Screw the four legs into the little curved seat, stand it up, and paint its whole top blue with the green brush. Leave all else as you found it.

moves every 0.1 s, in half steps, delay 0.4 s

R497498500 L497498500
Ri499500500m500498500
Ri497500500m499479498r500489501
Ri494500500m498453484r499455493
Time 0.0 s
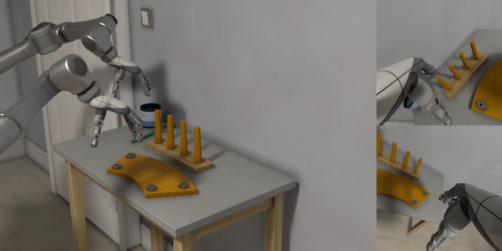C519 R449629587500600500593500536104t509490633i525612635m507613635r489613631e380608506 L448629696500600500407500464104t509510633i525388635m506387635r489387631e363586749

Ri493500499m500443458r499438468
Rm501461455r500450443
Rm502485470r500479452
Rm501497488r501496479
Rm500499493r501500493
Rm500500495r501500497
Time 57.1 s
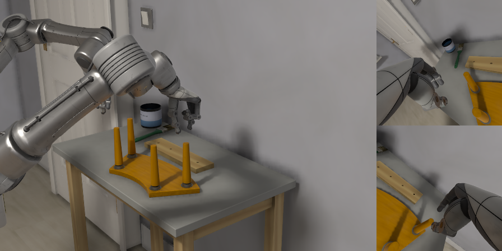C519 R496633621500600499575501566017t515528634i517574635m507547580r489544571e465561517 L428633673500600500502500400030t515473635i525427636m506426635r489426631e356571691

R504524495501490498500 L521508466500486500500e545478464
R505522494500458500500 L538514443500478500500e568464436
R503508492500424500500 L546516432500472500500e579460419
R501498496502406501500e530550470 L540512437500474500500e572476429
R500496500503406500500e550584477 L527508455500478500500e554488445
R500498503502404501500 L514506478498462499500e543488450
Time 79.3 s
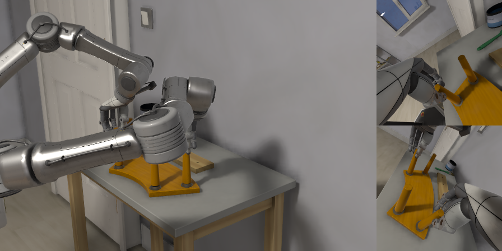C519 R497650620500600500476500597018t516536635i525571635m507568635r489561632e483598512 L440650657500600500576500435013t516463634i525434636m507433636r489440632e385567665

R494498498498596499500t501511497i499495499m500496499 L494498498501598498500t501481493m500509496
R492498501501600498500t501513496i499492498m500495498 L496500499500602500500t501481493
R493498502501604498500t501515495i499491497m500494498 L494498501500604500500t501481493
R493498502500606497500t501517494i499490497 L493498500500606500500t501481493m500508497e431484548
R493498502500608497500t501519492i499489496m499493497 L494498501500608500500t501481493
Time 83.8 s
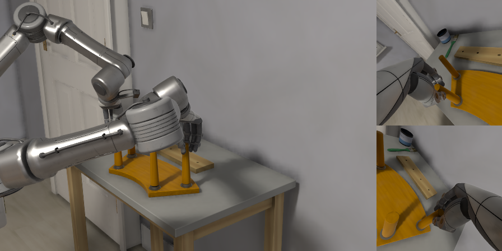C519 R496650619499600500564501577012t517540634i525569635m506566635r489563631e481590512 L439650656500600500495500400012t517461634i525433636m506432635r489437632e371559672

R498498503496610499500t501519493 L495498504498608499500t501481493
R498498503496606499500t501517494i499490497m500495498e475484612 L495498504498604499500t501483494i499512496m500505498
R498498503496576499500t500508498i500495499m500498499 L496498505498574499500t500492497i499505498m500502499
Rt500499500i500501500m500501500e486492542 L499498504498534499500t500501500i499500500m500501500
R499498494499508502500r500501500 Li499500500m500499500r500499500
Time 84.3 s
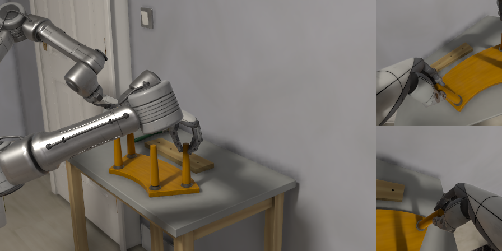C519 R496650620499600501600501492012t517540634i525569635m506566635r489563631e479586536 L438650657499600500415500447012t517461634i525433636m506432635r489438632e349564689

R502498494i499501500m500501500 L502498497i500499500
R502498497500470500500t500500499m500501500r500502500 L502498497498470499500t500500499m500499500r500498500
R500498497500428500500t500499500i500502500m500502500r500503500 L501498498499428502500t500501500i500498500m500498500r500497500e551452453
R500498493500398500500t499494500i500505500m500505500r500507500 L502496494500400500500t499506500i500495500m500494500r500493500
R499498492502390501500t499492500m500506500r500508500e520516397 L503496492503390500500t499509500i500495500m500495500r500491500
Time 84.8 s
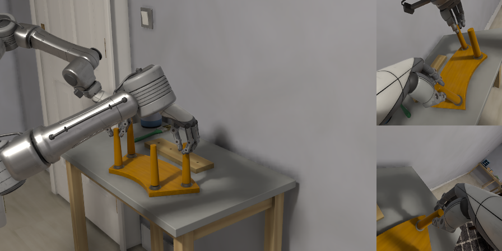C519 R496650621500600500587500451015t516537634i525570635m506567635r489564631e476583545 L438650657500600500401500487015t516463634i525431636m506432635r489438632e342571696

R499500494502388501500t499494500i500502500m500503500 L502498497503390500500t499507500i500498500m500498500
R498498496502390501500i500499500 L500498500503390502500t500503500i500501500m500501500e598476421
R500498497502390501500i500498500e504524408 L500500500503390502500
R500498497504390501500i500498500 L501498498502390501500
R500496497504392501500 L500498500502394501500
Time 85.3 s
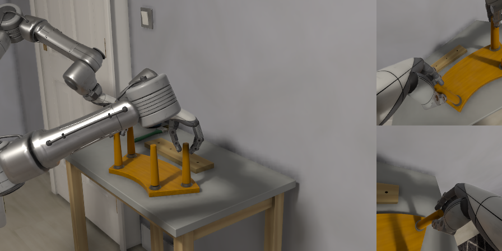C519 R496650620499600499598501518027t515530634i524575635m506573635r489572631e480586524 L439650657500600499433499426029t515470634i525426636m506426635r489429632e358560681

R500496500504398501500 L499500502502400501500e567524461
R502496501502404501500t500503500m501497500r500497500 L499500502502404501500t500497500i500504500m500503500r500504500
R500496500502406501500t501504500m501495500r500495500e515540516 L499500502500406500500t501496500i500506500m500505500r500506500
R496496502503412502500t501504500m500495500r500495500 L499500502499414502500t501496500i500506499m500505500r500506500
R496498502503444502500t501504500m500499500r500495500 L499500502499446502500t501497500i500501499m500505500r500506499
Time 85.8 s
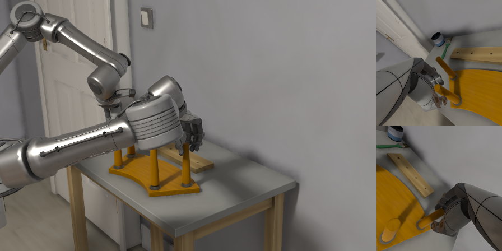C519 R496650619500600498550502587028t515529634i525573635m506573635r489573631e481590509 L439650657501600499511499401029t515472634i525427636m506427635r489427632e375560669

R494496501502478501500m500501500r500495500 Lt500497501m501500500r500506499
Rt500503500r500495500 L494498498500498500500t500497500m500500499
Rt500503500r500495500 Lt501496500i500499500
Rt500503500 Lt501495500
Rt500503500
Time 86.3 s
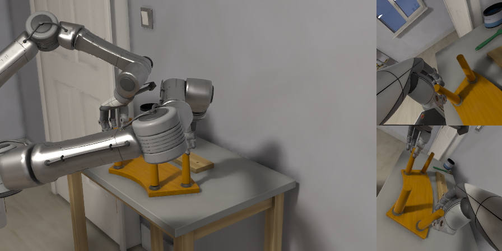C519 R497650620499600500478500598021t516534634i525573635m506568635r489568631e483598511 L440650657500600500575500434020t516467634i525432635m506431636r489434632e385566665

Rt500499500i500499500m500499499r500504500 L499500502t500497499i499502500r500497501
Rt500505498i500496499m500497499 Lt501490496i499506498m500503499
Rt500508498i500495499m500496499 Lt502482493i499511497m500505498r500498500
Rt500507498 L499500502t502481493i499511497m500506498
Rt500507498i500496499m500496499 Lt501485495i499509498m500505499
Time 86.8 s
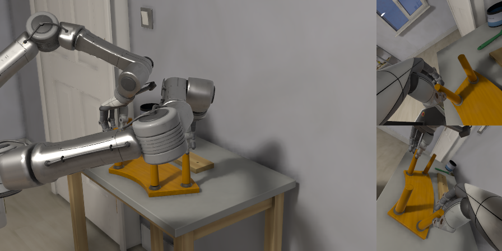C519 R497650619499600500477500597018t516538634i525573635m507571636r489561631e483598511 L440650657500600500576500435016t516463635i525430635m506431635r489438631e385566665

Rt500510496i499495498m500495498 Lt501483494i498510497
R497498500498524499500t501511496i499494498 L496500502500524500500t501482493m500506498
R497498500498562499500t501512496m500494498 L494500501500562500500t501481493i498511496r500501500e480476500
R493498500498588499500t501512496 L494500498500590497500t501481493
R492498501500596500500t501513495i499493498 L494500498500600497500t501481493i499511497
R493498502500600500500t501516494i499491498m499493497 L494500501500602500500t501481493
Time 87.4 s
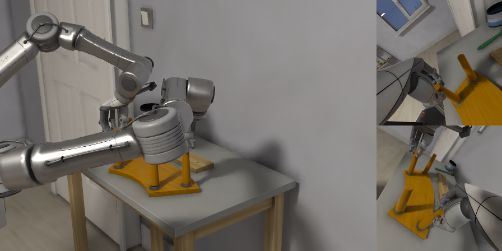C519 R497650619499600500477500597014t517540633i525569635m507570635r489565631e483598511 L440650657500600500576500435013t517461634i525432635m506432635r489436631e385567665

R493498502500604497500t501517494m499492497 L494500501500604500500t501481493e437482540
R495498504500606497500t501517494 L493500500500608500500t501481493
R495498506500608497500t501517493i499491497 L492500501498608499500t501481493
R496500505498610499500t501517493i499490497r500499500 L493500502498610499500t501482493e412516574
R496498505498610499500t501517493 L495500504498610499500t501482493
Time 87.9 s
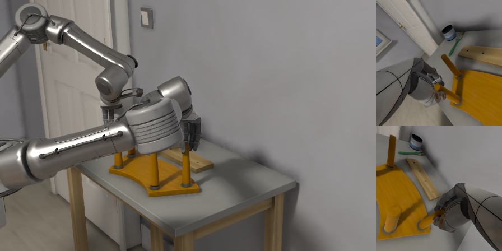C519 R496650620498600499545502589013t517541633i525569635m506569635r489565631e481591508 L439650657500600500514500401012t517461634i525432635m506433635r489437631e376560668

R499498504497608498500t501517494 L495500504498608499500t500482493
R499498504496604499500t501517494e481488611 L495500504498604499500t500482493e419556574
R498498503496594499500t501513495i499493498m500494498e474480601 L496500502498594499500t500486495i499509497m500504498
R497498500497560498500t500505499i500498500m500498500 L498500503498560499500t500495498i500503499m500502499
Rt500500499i500501500m500501500 Lt500501500i499500500m500501500
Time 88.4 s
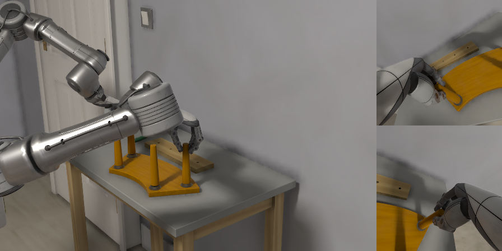C519 R496650621499600501600501506012t517541633i525569635m506569635r489565631e480587532 L438650657499600500421500439012t517460634i525432635m506433635r489437631e350563688

Rt500499500r500501500 Li500499500m500499500r500499500
Ri500501500r500502500 Lt500501500m500499500r500498500
R501498496t500499500i500501500m500501500r500502500 L500500497i500499500m500499500r500498500
R504498495500494500500t500498500i500503500m500503500r500504500 L501500498500492500500t500503500i500497500m500497500r500496500
R504500495500460500500t499497500i500504500m500504500e508500466 L502498497500458500500t499507500i499495500m500494500r500493500
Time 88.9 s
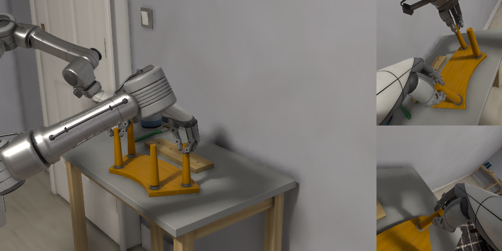C519 R496650622500600500589500454014t517539634i525570635m506570636r489564631e476584545 L438650658500600501401500490014t517462634i525431635m506432635r489437631e341571696

R501500496500422500500i500502500m500502500 L502496494500422500500t499507500r500493500
R499498492500400500500i500499500m500499500r500501500 L502494491500398500500i500499500m500499500
R499498492502394501500t499497500r500503500e519520399 L502496494503390500500t500503500i500502500e592452424
R499500494502392501500t499497500i500498500 L502498497503390500500
R500498497502390501500t499496500r500503500 L503498500503390500500e598478421
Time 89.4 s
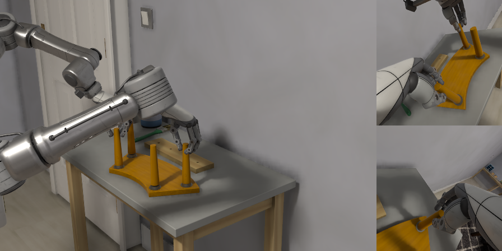C519 R496650622500600499593499463021t516536634i525573635m506573635r489569631e477584542 L438651658500600500402500478022t516466634i525427635m506428635r489431631e343569694

R500498497502390501500t499497500 L501498498502388501500
R500498497502392501500t500497500i499501500e500516434 L501498498502390501500
R500496497502394501500 L500500497502394501500
R500496500502398501500m501499500r500499500 L499500502500396500500t500501501m500499501e567526461
R500496503502402501500t500503501i500497501m501496500r500495500e512534501 L499498502500398500500t500498501i500504500m500503501r500504500
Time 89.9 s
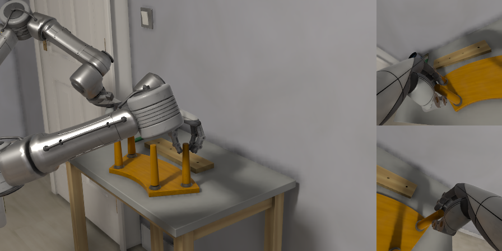C519 R496650620500600499586501551024t516532634i525572635m506572635r489572632e481588518 L439650657501600499459500409028t515471634i525427635m506427635r489427631e363558677

R502496501502402501500m500495500r500495500 L499498502499400502500t501496500i500505500m500504500
R497498500503422502500t501504500i500496500m500495500r500494500 L500500500499422502500t501494500i500505500m500506500r500505500
R496496502503458502500t501505500i500498500m500495500r500494500 L499500502500460500500t501495500i500505500m500505500r500505500
Rt501505500m500500499r500494500 L496498499t501496500i500500499m501505500r500505500
R494496498t501504500m500501500 L495498496500500500500t501496500i500499500m501500500r500505500
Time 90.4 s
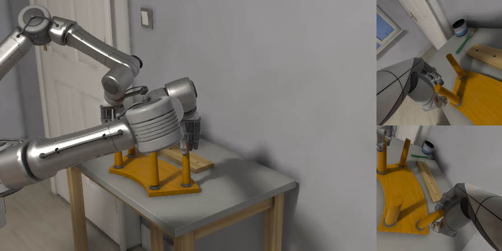C519 R497650620501600498512502599025t515530634i525572635m507571635r489571632e481592509 L439650657501600500549500413028t515471634i525428635m506427636r489428631e381562665

Rt501505500 L497498498t500498500r500504500
Rt500505498i500495498m500496499 Lt500494498i499506499m500504498
R497498500498520499500t501510496i499491497m500494498 L497500500500520500500t501484494i498513496m499508497
R497498500498556499500t501517493i499488496m500492497 L497500500500556500500t502476490i498517494m499510496
R494498498500586500500t502525490i498485495m500491496 L496498499500586500500t502475490i498517494
